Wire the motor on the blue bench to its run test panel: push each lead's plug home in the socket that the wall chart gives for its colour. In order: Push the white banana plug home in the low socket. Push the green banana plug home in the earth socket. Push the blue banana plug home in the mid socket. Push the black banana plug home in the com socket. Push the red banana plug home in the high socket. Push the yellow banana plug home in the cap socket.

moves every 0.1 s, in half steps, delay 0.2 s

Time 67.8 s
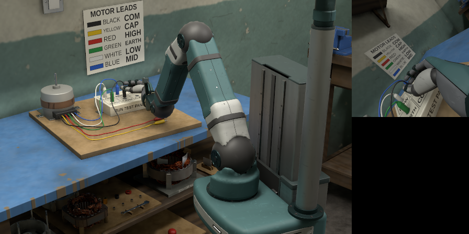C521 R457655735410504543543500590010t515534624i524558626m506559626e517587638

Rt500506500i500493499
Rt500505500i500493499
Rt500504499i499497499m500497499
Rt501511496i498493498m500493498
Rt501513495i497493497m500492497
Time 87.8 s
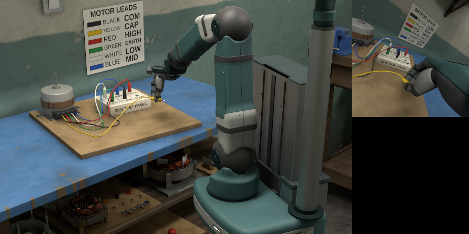C521 R485654704476596512483484597006t516538623i523559625m507558624e538569599

R478498563512532563500
R476500564513528565500
R475500565512524568500
R475500565512520568500
R473502565511514571500
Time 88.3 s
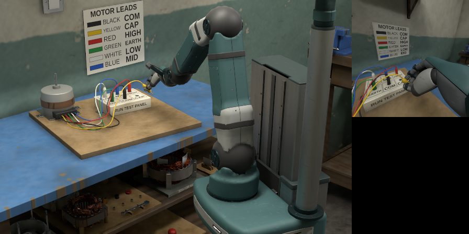C521 R477650723433565537529477593006t516538623i523559625m507558624e532572612

R474506563510510569500t500519492
R478522554508506559500
R485536541507502544500
R492540524505502527500
R498532510
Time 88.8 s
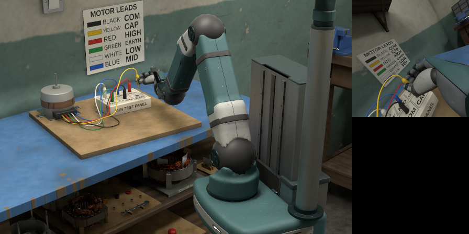C521 R469650739414514549549495587006t515538623i523559625m507558624e523582633

R503518501
R503508501
hold
Rm499489494
hold
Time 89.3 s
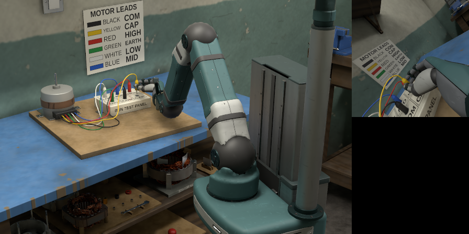C521 R468656742413503550550499587006t515538623i523559625m507558624e520589641

Ri499490497
hold
R499502498503500496500
R499504498504500494500
R500506500
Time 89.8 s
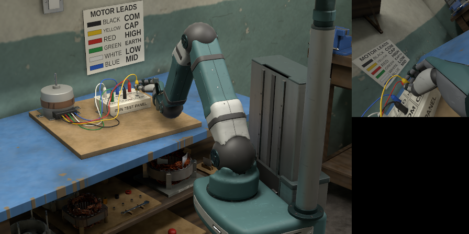C521 R468657743414503550550499587006t515538623i523559625m506558624e520589642

R500508500
R500508500
R500508500
R500514500
R500520500
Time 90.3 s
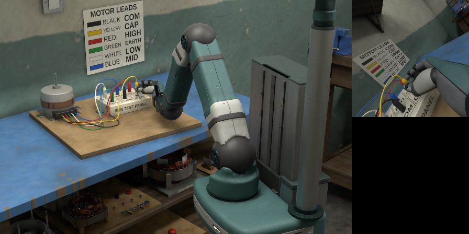C521 R468658742414505550550496587006t515538623i523559625m506558624e519590642

R499516498
hold
R499506498499500498500
hold
hold
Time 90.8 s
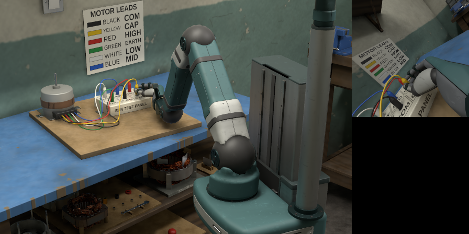C521 R468661742414504550550496587006t516538623i524559625m506558624e518591644

R500502500t500514495i499493498m499492496
R500500500t500505498i500498499m500497498
R499496498t500499500i500501500m500501500
R499490498499500503500t500497500i500503500m500503500
R497482499497500504500
R496476500497500504500
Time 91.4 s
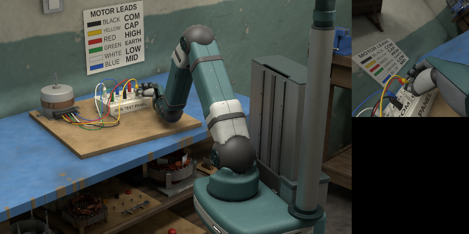C521 R468661742414505550550496587008t515536623i524560625m507560624e519591644

R497478499497500504500
R498484501496500502500
R498492501
hold
hold
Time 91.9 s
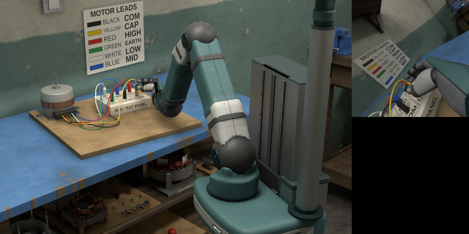C521 R467656742413504550550500587013t515534623i524562625m506562624e520588641

Rt500501501i500495500m500497501
hold
Ri500495500m500501500
Rt500503501i500495500m500502500
Ri500495500
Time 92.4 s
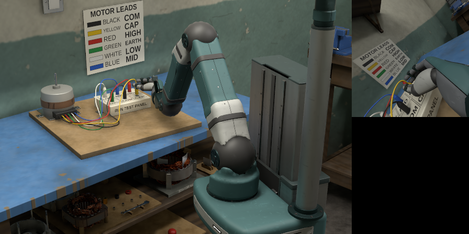C521 R467655742413504550550500587010t515535624i524559625m506561626e520588640

Rt500504500i500495500m500501500
Rt500505500i500494500
Rt500505500i500494499
Rt499500500i499493498
Rt500509497i498493498m500495499
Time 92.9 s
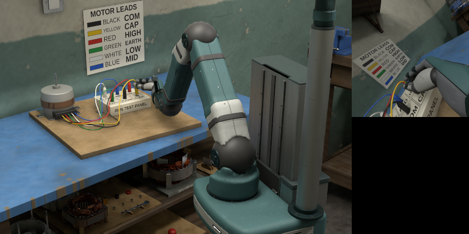C521 R467655742413504550550500587004t516539625i525553626m506563625e520588640

Rt501514495i498494498m500492498
hold
hold
R500504500t500514495i498493497
R500510500t500515495m499495498
R500516500i497493497
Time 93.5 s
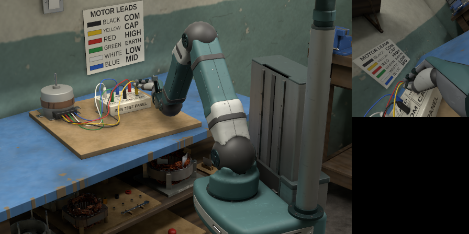C521 R467655742413504550550500587001t516539625i525550626m507560625e520588640

R500520500t500517494i496492497m499493498
R499522498t500519492i496490496m499492496
R499524498t500521491i496488495m499490496
R500526500t501523490i496487495m499489495
R498526501497500499500t500525488i495486494m499487494
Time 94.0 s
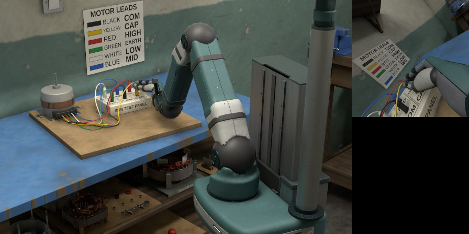C521 R467657742413503550550499587000t517541625i524551626m506561626e519589642

R498522501
R498522501
Rt499525489i493488495
hold
hold
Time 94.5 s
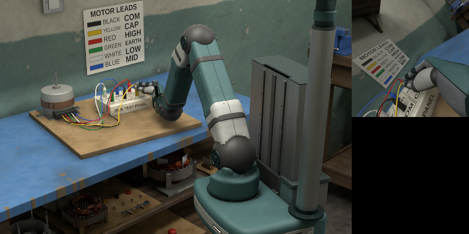C521 R467659742413502550550499587000t520542624i527549625m506561625e519590643

R499512498497500499500
R501504497500500500500t497516492i494493497m500491496
R510498493t496501498i496504500m500497499
R520494487499502498500t496495500i497509500m501497500
R534480478496504493500t498481500i499521500m501510500
R543462474494506483500t499466500i499532498m500525500
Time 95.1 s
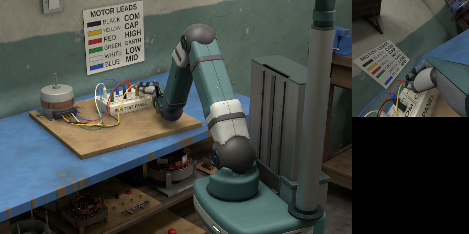C521 R468658742414502550550498586000t516541624i524550626m506561625e519590643

R545436473491504464500t500462500i501538499m500533500
R543418474488502450500t500465500i500535500m500536500
R541408475484498443500t500476499i500523500m500525500
R540408477482494442500t500486498
R537418479483494448500i500504498
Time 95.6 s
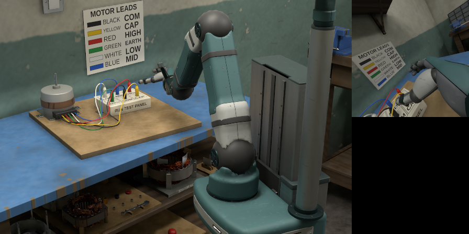C521 R479644735420530552551490585086t515496625i524598626m507598626e528577625

R529432483483492457500
R521452489488492468500
R514470493492494479500
R507486496495498489500
R504492498
